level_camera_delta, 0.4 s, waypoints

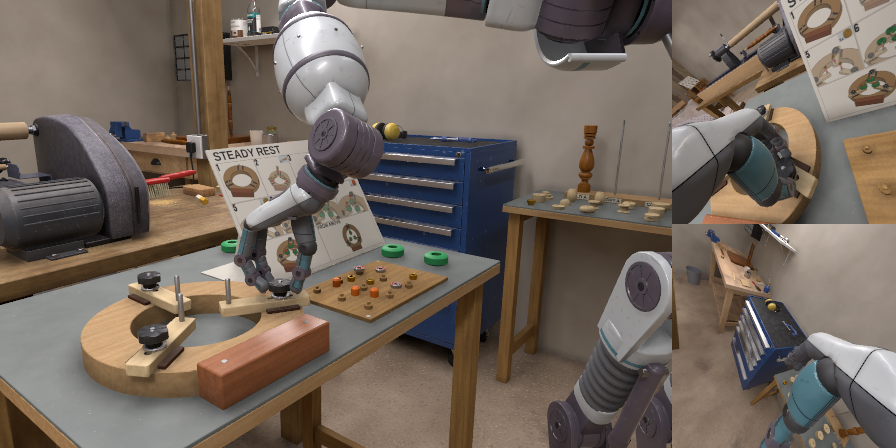R 532 -201 1515, 0 100 0, -5 0 100, 119, tips 21 -14 152, 30 130 154, 6 130 155. L -92 292 802, 0 100 -1, 96 0 -28, 31, tips 21 -31 153, 33 -82 154, 8 -82 154. Base. Camera 373, 0 24 97, 100 0 0

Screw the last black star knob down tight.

R500501501500500500500t500500500m500500500 L499500499501579500487t499500500i500500499m500499500 B500500500
